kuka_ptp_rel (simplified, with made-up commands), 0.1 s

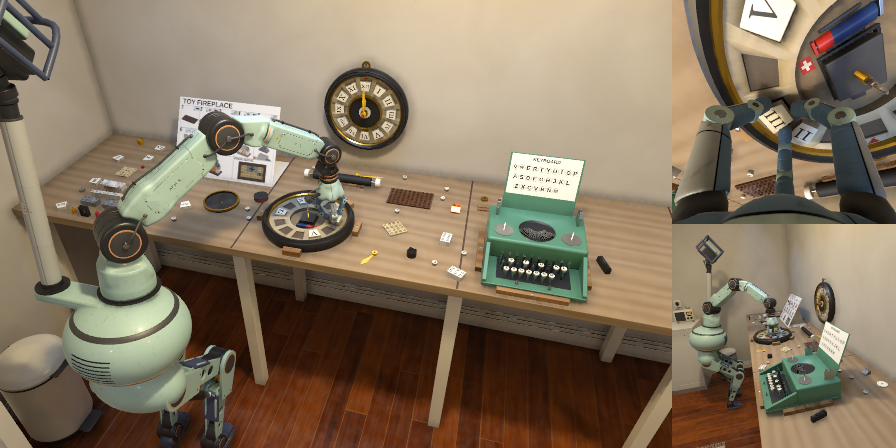R joints 43 45 68 7 57 -73, 442 -436 824, 1 -5 -100, 89 46 -1, 30, tips 0 -25 147, 15 9 144, -22 14 147. Torso joints 183. Base. Camera -909 -845 1858, 77 22 -60, 27 -96 -2

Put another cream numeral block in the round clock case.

PTP_REL {A1 -0.08, A2 0.14, A3 0.04, A4 0.00, A5 -0.18, A6 0.06}
GRIP(15.5)
